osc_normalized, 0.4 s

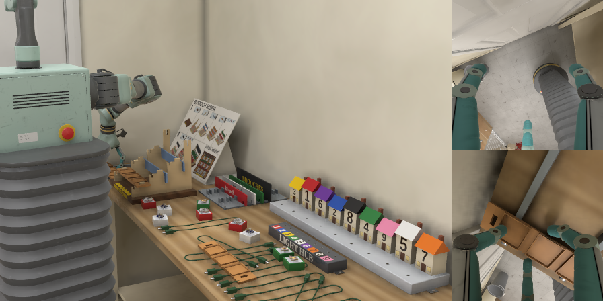R 585 -465 22, 20 -3 -98, -97 16 -20, 76, tips 0 -47 146, 40 23 146, -40 23 146. L 615 69 339, 0 0 -100, 0 -100 0, 142, tips 0 82 147, 71 -41 147, -71 -41 147. Base. Camera -1587 496 666, 79 -57 -24, -58 -81 1

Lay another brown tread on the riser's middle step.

[0.002, -0.001, -0.002, 0.000, 0.000, 0.000, 0.16, 0.000, 0.067, 0.000, -0.058, -0.032, 0.000, 0.058, -0.033, 0.000, 0.000, 0.000, 0.000, 0.000, 0.000, 0.000, -1.00, 0.000, 0.000, 0.000, 0.000, 0.000, 0.000, 0.000, 0.000, 0.000, 0.000, 0.000, 0.000]
